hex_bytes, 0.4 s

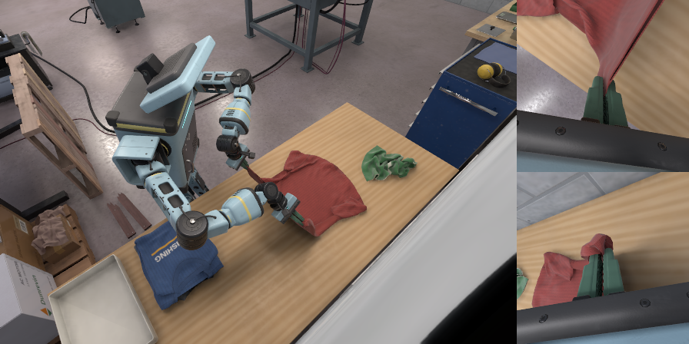R 146 979 483, 68 68 -26, -63 36 -69, 4. L -90 978 775, 29 94 18, -52 31 -79, 3. Base. Camera 1207, -2 80 60, 100 3 0

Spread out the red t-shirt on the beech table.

800800800800800800FFF800800800800800800FFF5A75F4805
